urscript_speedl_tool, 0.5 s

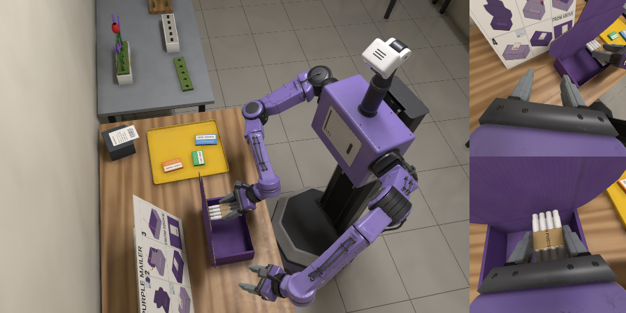R 28 1373 685, -74 65 -15, -20 0 98, 60. L 103 1256 390, -65 67 36, 48 0 88, 54. Base. Camera 2274, 4 83 56, 100 -5 0

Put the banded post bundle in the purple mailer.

speedl(in_tool([0.001, -0.097, 0.001, -0.01, 0.00, 0.02]), a=5) # right
rq_move(120) # right
speedl(in_tool([0.000, 0.000, 0.000, 0.00, 0.00, 0.00]), a=5) # left
rq_move(109) # left
set_base([0.000, 0.000, 0.000])
